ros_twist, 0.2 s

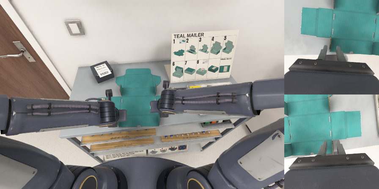R 380 -89 945, 42 2 -91, 3 -100 0, 30. L 339 120 939, 42 1 -91, 3 -100 0, 30. Base. Head 0 52. Camera 47 0 1493, 61 0 -79, 0 -100 0

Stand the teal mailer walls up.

right_twist: {linear: {x: 0.029, y: 0.003, z: -0.071}, angular: {x: 0.00, y: -0.02, z: -0.02}}
right_gripper: {position: 0.030}
left_twist: {linear: {x: 0.044, y: 0.008, z: -0.106}, angular: {x: 0.00, y: 0.00, z: 0.00}}
left_gripper: {position: 0.030}
cmd_vel: {linear: {x: 0.000, y: 0.000}, angular: {z: 0.00}}
head: {pan: 0.00, tilt: 0.00}
